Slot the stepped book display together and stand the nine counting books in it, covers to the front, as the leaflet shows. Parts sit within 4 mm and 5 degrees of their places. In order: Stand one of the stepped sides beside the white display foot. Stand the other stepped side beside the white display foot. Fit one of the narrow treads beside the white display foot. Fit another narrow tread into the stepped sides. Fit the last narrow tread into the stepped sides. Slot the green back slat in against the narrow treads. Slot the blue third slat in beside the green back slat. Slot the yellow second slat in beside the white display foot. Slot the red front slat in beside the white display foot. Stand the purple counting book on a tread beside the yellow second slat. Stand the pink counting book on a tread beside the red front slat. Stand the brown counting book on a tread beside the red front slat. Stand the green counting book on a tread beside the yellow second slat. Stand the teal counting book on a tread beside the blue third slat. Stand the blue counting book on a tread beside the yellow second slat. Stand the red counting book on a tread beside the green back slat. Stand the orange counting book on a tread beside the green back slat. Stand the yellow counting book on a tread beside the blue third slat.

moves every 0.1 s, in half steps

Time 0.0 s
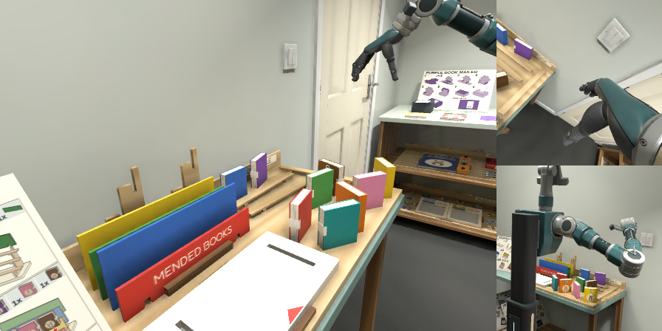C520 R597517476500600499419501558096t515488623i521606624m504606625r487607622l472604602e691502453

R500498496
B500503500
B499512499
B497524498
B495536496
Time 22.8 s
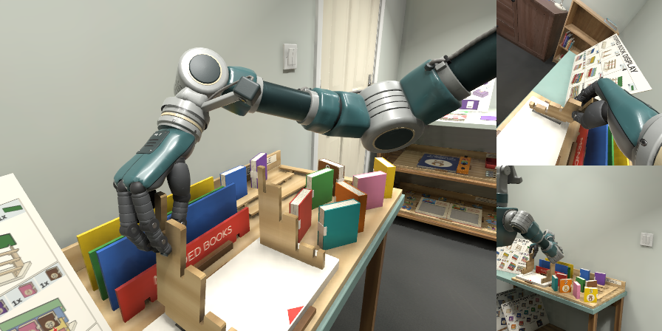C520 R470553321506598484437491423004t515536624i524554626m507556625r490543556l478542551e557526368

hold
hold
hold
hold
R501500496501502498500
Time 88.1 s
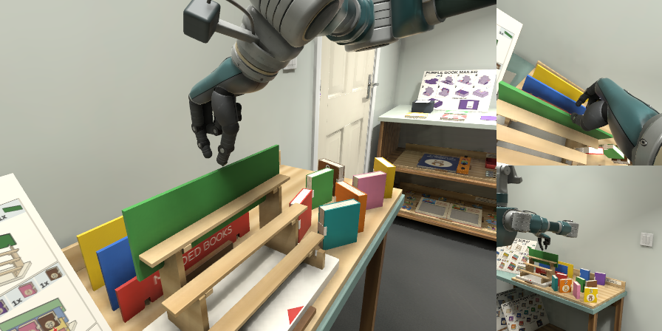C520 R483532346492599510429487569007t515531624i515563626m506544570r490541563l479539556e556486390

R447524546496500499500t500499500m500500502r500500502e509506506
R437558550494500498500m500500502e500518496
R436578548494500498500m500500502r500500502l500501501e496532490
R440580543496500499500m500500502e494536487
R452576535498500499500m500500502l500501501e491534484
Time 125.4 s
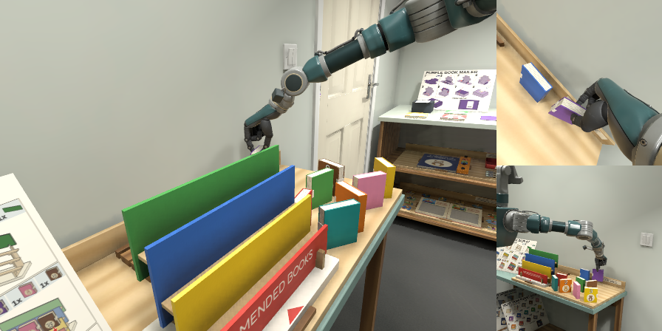C520 R503561445499600502407498536008t515530624i516562626m506544568r491540560l479539554e597480408

R491418404500440500500
R491418393501432498500m500500497r500501498l500501498
R488418388501428498500
R487420387500428500500e496484500
R487422387500430500500m500501498r500501499l500501499
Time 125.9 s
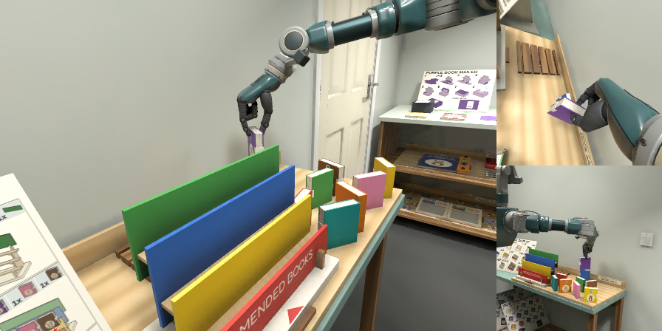C520 R500540419498600502403499477008t515530624i516562626m506545564r491541557l479541552e603475408

R487424385500430500500
R486424383498430499500
R486426383498430499500r499501499
R486428383498430499500e439482491
R487432381498432499500e436480488
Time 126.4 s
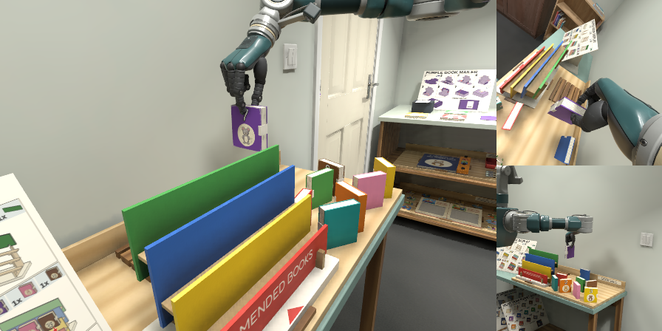C520 R497521390497600501435499424009t515530624i516562626m506546563r490542556l478542551e593471407

R486436378498434499500e423480482
R487446376496432499500e417482476
R486458372496430499500
R485478369498430499500
R484496367500428500500e397506451
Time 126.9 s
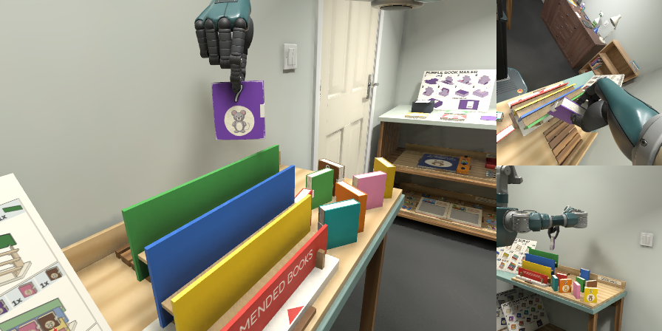C520 R493509357498600497492497400009t515530624i516562626m506546563r490542556l478542551e571467400

R486518367500430500500e398512442
R487534370500432500500e400516432
R488552377500434500500e402524422
R490562384500438500500
R491574398500446500500
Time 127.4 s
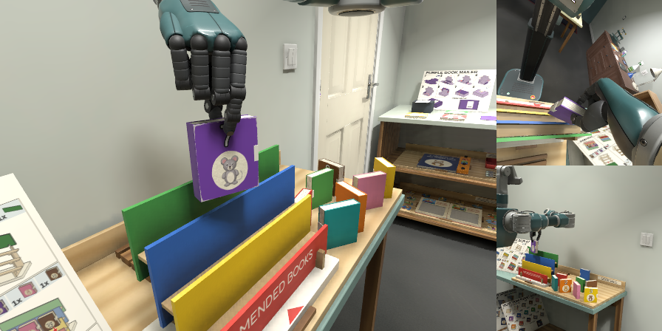C520 R489519325500600497551497414009t515530624i516562626m506546563r490542556l478542551e545472382

R493588415502456501500
R494592439502468501500e456544437
R498588462500478500500e475540456
R499576480500488500500e488534471
R502558490e494538483
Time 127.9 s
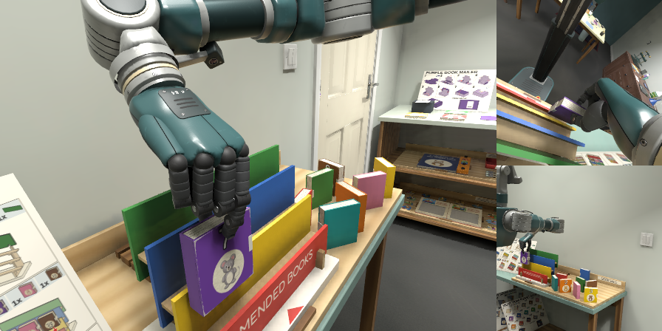C520 R488542310502600497573497432009t515530624i516562626m506546563r490542556l478542551e535484367

R501536496e501536492
R501518496e502528494
R501506498e501516496
hold
hold
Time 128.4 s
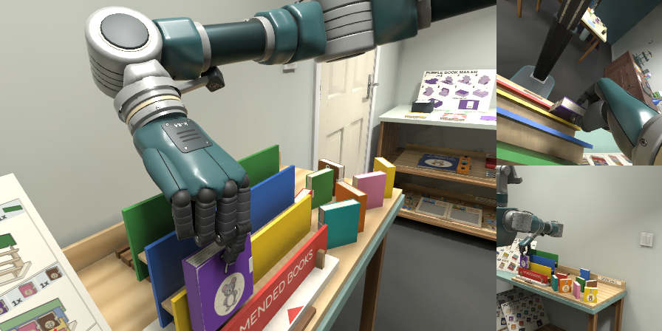C520 R488547310501600497573497432009t515530624i516562626m506546563r490542556l478542551e535490366

hold
hold
R502500501
R504500501
R504500501
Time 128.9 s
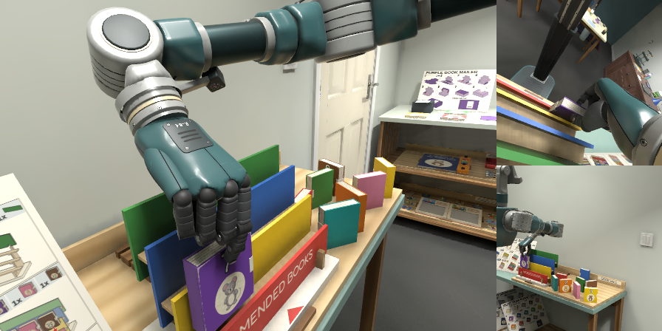C520 R488547310501600498573497432009t515530624i516562626m506546563r490542556l478542551e535490367

hold
hold
R498508499502498501500
R497516503502496501500
R497522501
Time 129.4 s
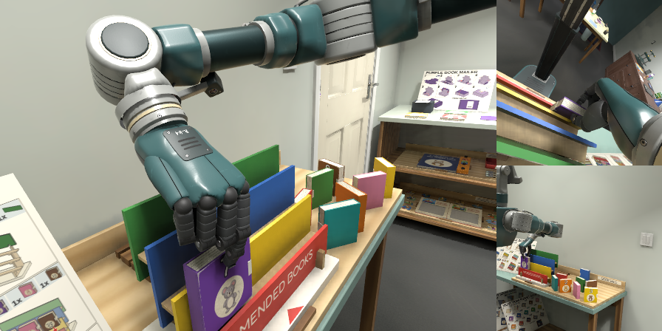C520 R487550311501600498574498433009t515530624i516562626m506546563r490542556l478542551e535490366

R500522500
R501520498
R501516498
R501512498
R503508499t501508498i501491497r500501500
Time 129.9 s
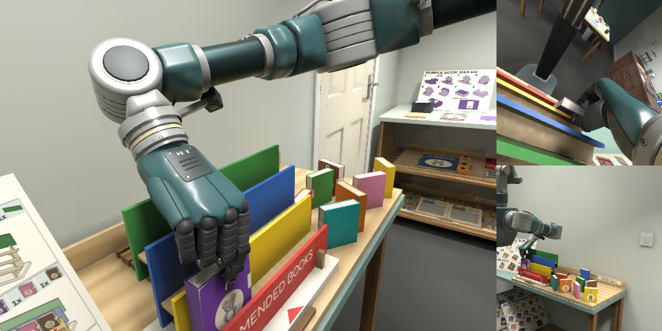C520 R487555311501600498574498433009t515530624i516562626m506546563r490542556l478542551e535493365

Rt500503499i500497499r500501500
Rt500499500i500501500r500499500
Rt500499500r500499500
Rt500498500i500502500
Rt500498500i500502500
Rt501495500i500506500m500500502r500500501l500499501
Rt500497500m500498506r500498503
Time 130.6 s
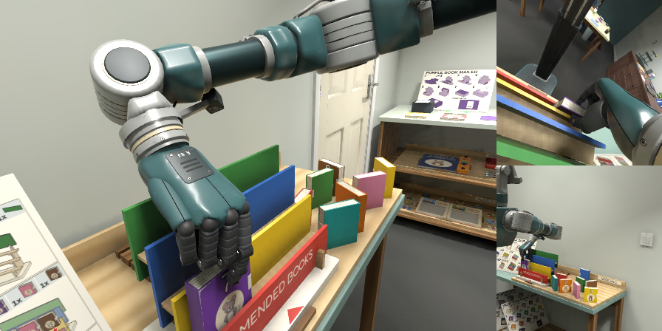C520 R487555311501600498574498433016t515525624i516567626m506545564r490542557l478541551e535493365

Rt500499500i499503500m500499504r500499506l501498505
R501498498m500498508l501499504
R506482500m500500506r500500503l501498504
R515466506m500500505r500500502l501498503
R540462524500504500500m500500502r500500502l500499503e527478552
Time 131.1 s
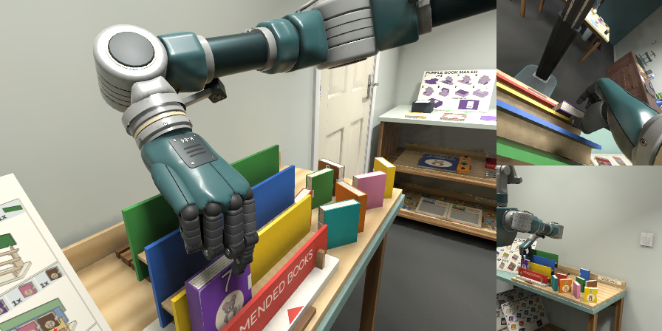C520 R489550312501600498574498433016t515525624i515569626m506544572r490540563l479538557e536492367

R568468544500508500500t500498500i500501499m500500502r500500502l500500502e549482577
R588482565500512500500t500497500i500502499r500500502e573492593
R595494574501514498500i500502500r500500502l500501501e588498593
R595504581501516498500e600500589
R592506584501518498500e609496582
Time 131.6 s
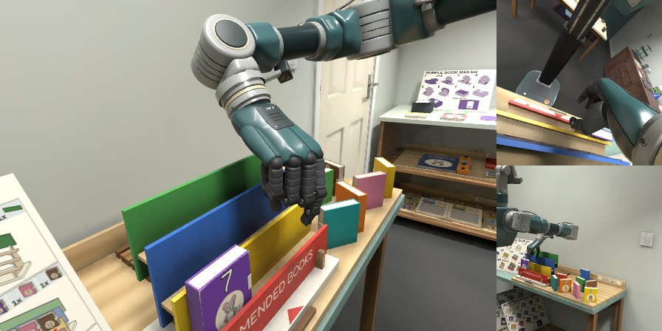C520 R512548331501600499565499424020t515522624i515571626m506543574r490540566l478539559e556489390

R586510588500520500500
R581512590502522501500
R577514593503524499500
R574512596501524498500e618490538
R574514596500522500500e616484529
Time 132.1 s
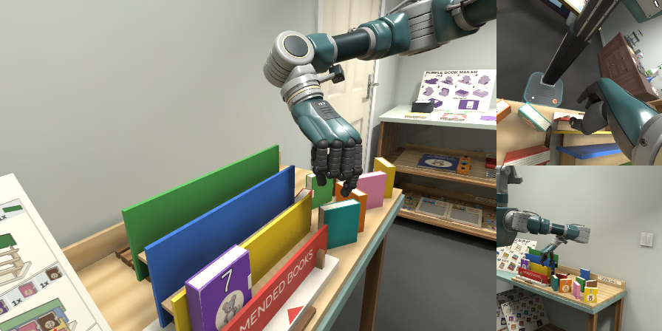C520 R533551356500600499548499412020t515522624i515571626m506543574r490540566l478539559e588488405

R574514596500520500500
R574514596501518498500
R574514596501518498500
R574514596501518498500
R574514596501516498500e580484493
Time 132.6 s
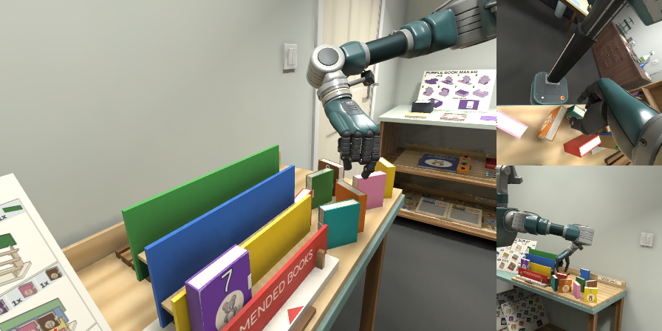C520 R553555383500600499532499405020t515522624i515571626m506543574r490540566l478539559e616486407

R571514593498514499500
R566514589498512499500
R559520575499510497500
R547524560501508498500
R530528538
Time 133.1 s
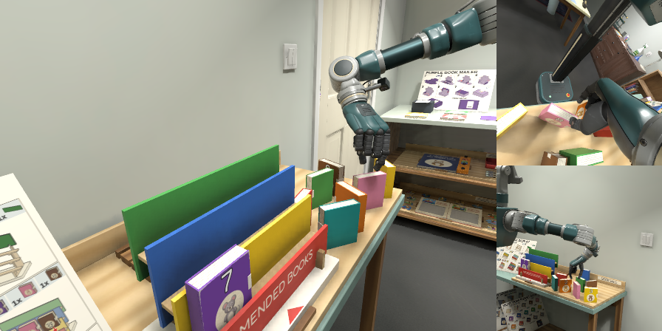C520 R568560403501600497523497403020t515522624i515571626m506543574r490540566l478539559e629484405

R518528520503502499500
R506520507
R500510500
R499502497500500500500
R501500496
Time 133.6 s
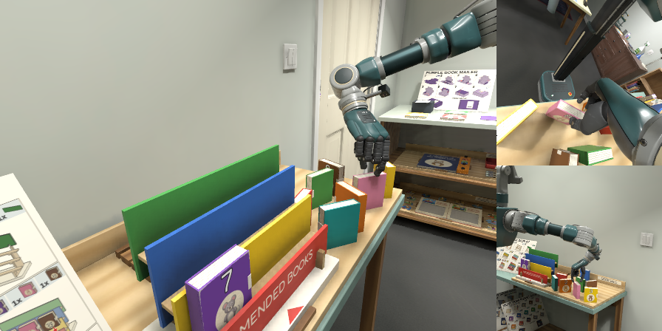C520 R570564405501600497523497403020t515522624i515571626m506543574r490540566l478539559e629485405

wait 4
R500498496
hold
hold
R499498497
hold
hold
R501500498
R500504500
